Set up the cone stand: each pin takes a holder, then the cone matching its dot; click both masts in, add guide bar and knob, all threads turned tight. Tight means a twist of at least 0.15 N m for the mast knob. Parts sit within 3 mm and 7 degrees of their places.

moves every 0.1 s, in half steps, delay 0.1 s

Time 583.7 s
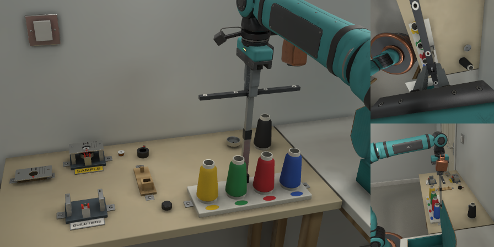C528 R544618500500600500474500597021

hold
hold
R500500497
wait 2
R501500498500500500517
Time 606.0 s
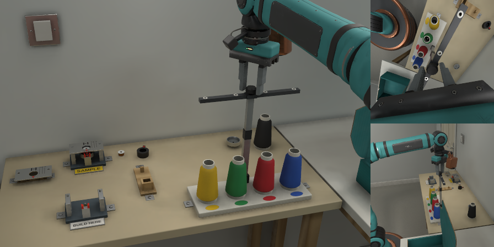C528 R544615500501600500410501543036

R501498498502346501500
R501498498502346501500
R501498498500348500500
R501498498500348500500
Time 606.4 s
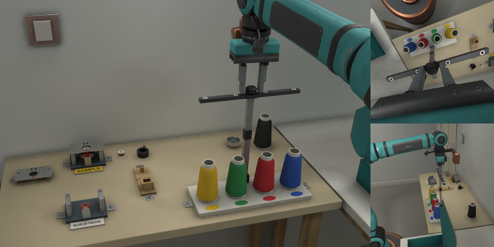C528 R545615500500600500404500473036

R501498498499348502500
R500498497499346502500
R500498497499346502500
R500498497500346500500
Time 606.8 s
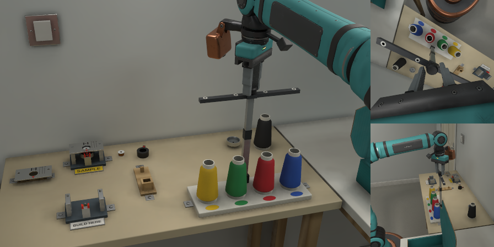C528 R545616500500600500463500407036

R501498498500346500500
R501498498500346500500
R501498498499346502500
R501498498499346502500
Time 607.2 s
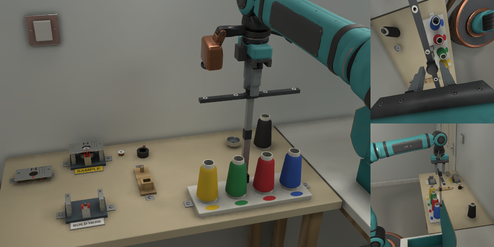C528 R545616500500600500542500409036

R501498498500346500500
R501498498500346500500
R500498497500352500500
R500498497500388500500
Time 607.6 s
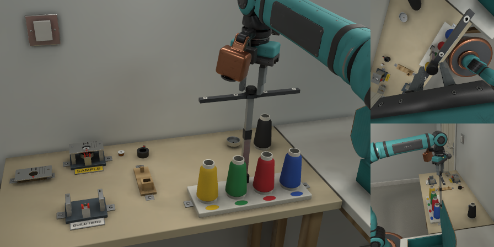C528 R545616501500600500595500469036

R500498497500432500500
hold
hold
hold
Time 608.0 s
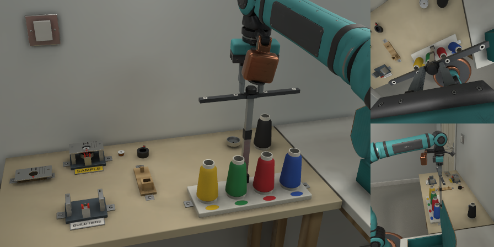C528 R545616500500600500600500508036

hold
R501496498500500500479
hold
hold
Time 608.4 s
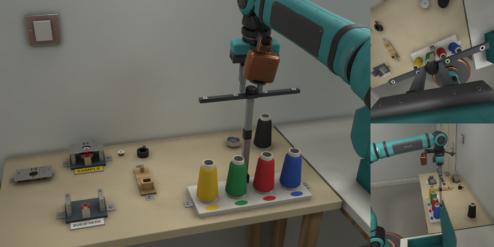C528 R545616500500600500600500508026

hold
R501498498500506500500
R500498497500542500500
R500498497501588498500
R500498497501628498500
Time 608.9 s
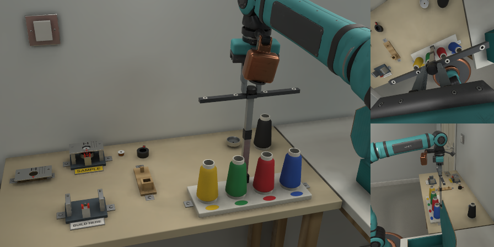C528 R545616501499600500600501499025

R501498498498648499500
R501498498500654500500
R501498498500656500500
R501498496500656500500
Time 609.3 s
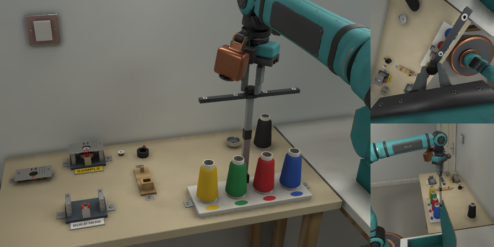C528 R545616501500600500572500430025

R500498497500658500500
R500498497498658499500
R501498498498658499500
R501498498500658500500
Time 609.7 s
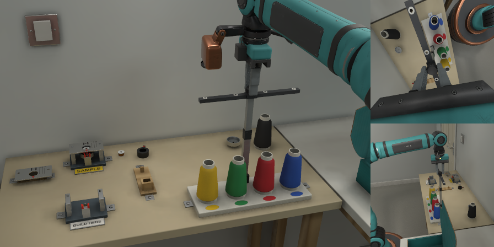C528 R544616501500600500496500400025

R500498497500658500500
R500498497500658500500
R500498497500658500500
R500498497502658501500
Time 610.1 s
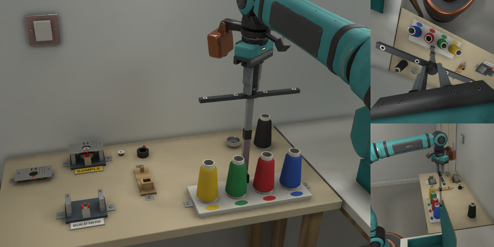C528 R545616501501600500423500436025

R500498497502658501500
R500498497502658501500
R500498497502658501500
R501498498500658500500
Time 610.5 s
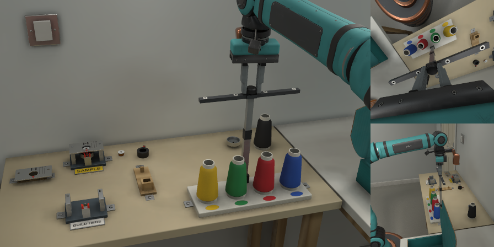C528 R545616500500600500401500514025

R501498498500658500500
R501498498500658500500
R500498497501658498500
R500498497501656498500
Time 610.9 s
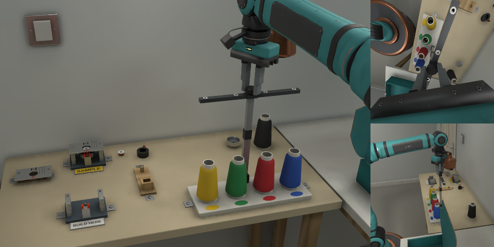C528 R545616500500600499444500583025

R500498497501656498500
R501498498501658498500
R501498498501658498500
R501498498501658498500
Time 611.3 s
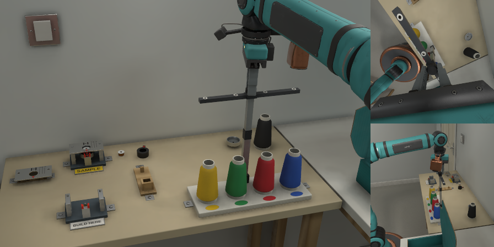C528 R545616500500600500524500597025

R501498498500628500500
R501498498500584500500
hold
hold
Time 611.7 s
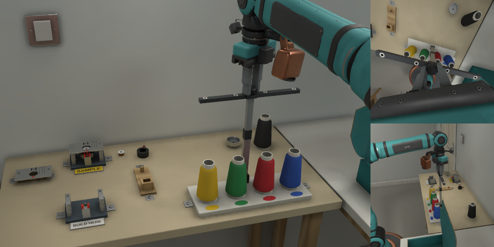C528 R545616500499600500578501563025

hold
hold
R501498498501500498512
hold
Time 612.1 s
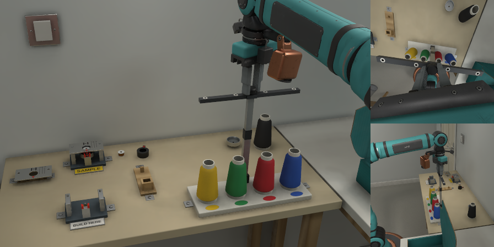C528 R545616500499600500580501560025

hold
hold
hold
R500498497500474500500
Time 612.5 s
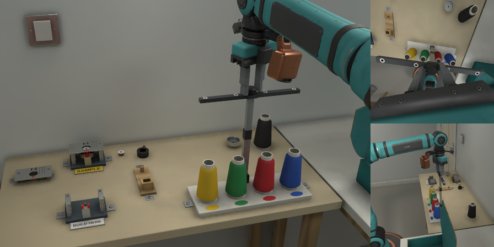C528 R545616501500600500580500560037

R500498497500434500500
R500498497500394500500
R501498498500370500500
R501496498500362500500
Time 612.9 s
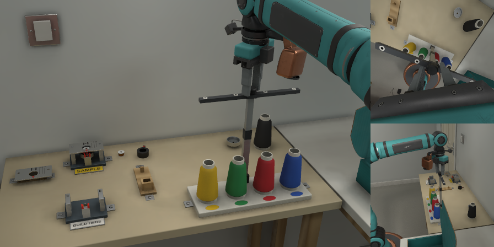C528 R545616500500600500548500588037

R501496498500360500500
R500498497500358500500
R500498497500358500500
R500498497500358500500
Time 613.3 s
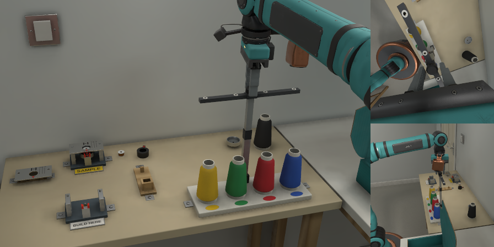C528 R545616500500600500475500597037

R501498498500358500500
R501498498500358500500
R501498498499358502500
R500498497499358502500
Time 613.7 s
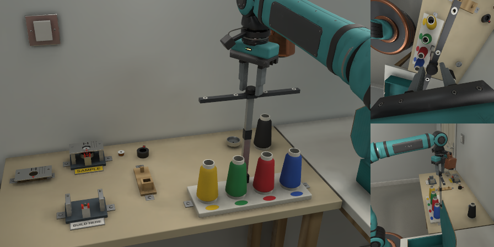C528 R545616501501600500421501561037

R500498497500360503500
R500498497502386501500
R502496497502426501478
hold
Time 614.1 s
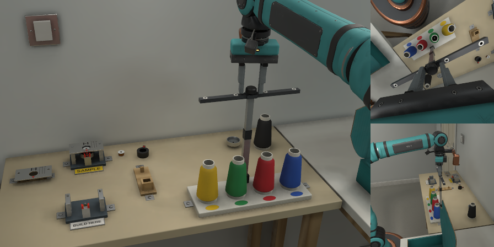C528 R544616500500600500400500492036

hold
R501498498
hold
R500498497500526500500
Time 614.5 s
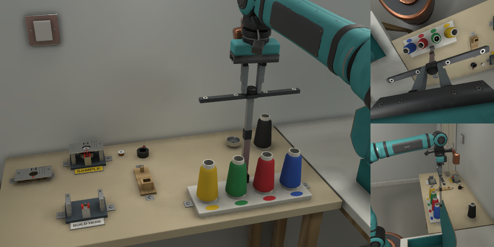C528 R545616500500600500401500486026

R500498497500566500500
R500498497500606500500
R500498497500630500500
R501498498500640500500
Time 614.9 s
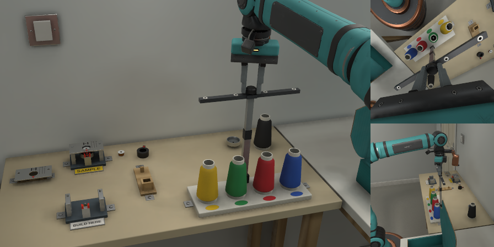C528 R545616500500600500404500529026

R501498498500642500500
R501498498500642500500
R500498497500642500500
R500498497500636500500
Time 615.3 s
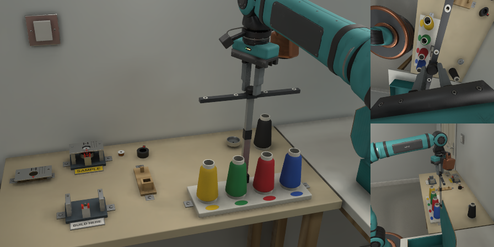C528 R545616500500600500450500587026

R500498497500626500500
R501498498500606500500
R501498498500584500500
R501498498500558500500
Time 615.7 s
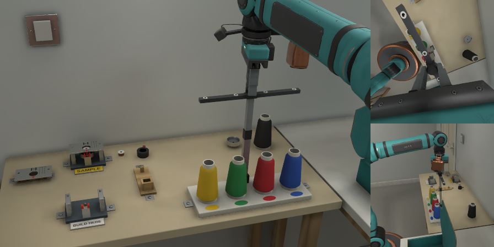C528 R545616500500600500508500600025

hold
hold
hold
hold
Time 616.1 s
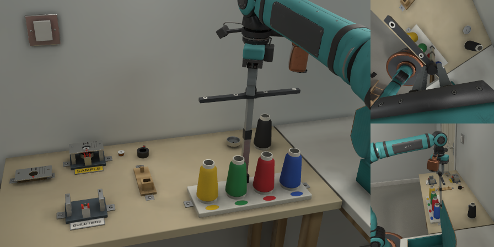C528 R545616500500600500521500598025

hold
R500498497500502500525
hold
hold
hold
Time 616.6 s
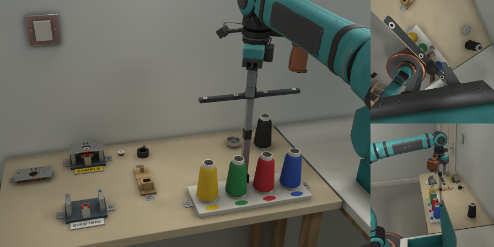C528 R545616500500600500522500598050

R501494498500500500520
R501482498
R501462498
R501428498
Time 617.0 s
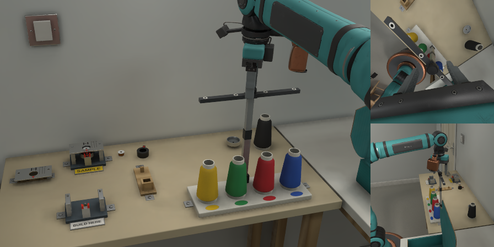C528 R545615500500600500522500598070

R501398498
R500378497
R500374497
R500388497
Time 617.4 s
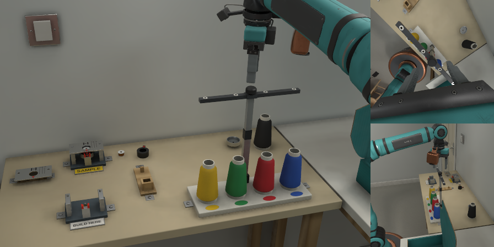C528 R545600501500600500522500598070

R500412497
R501440498
R502464497
R502480497
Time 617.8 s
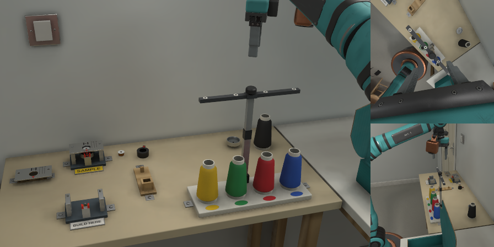C528 R544587501500600500522500598070

hold
R500496497
hold
hold
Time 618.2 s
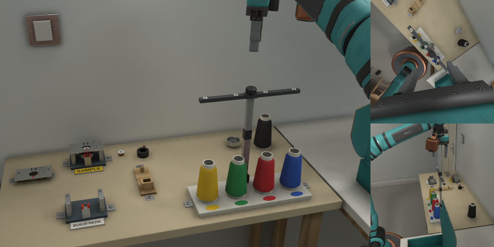C528 R545586500500600500522500598070

hold
hold
hold
hold
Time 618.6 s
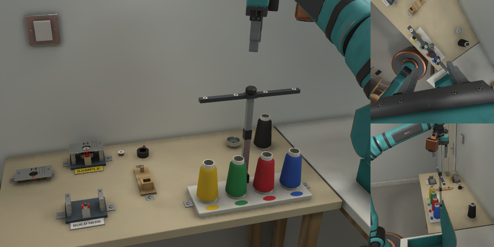C528 R545586500500600500522500598070

hold
hold
hold
hold
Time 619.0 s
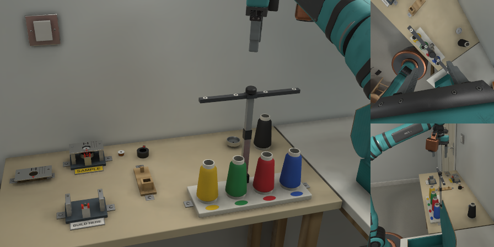C528 R545586500500600500522500598070

done
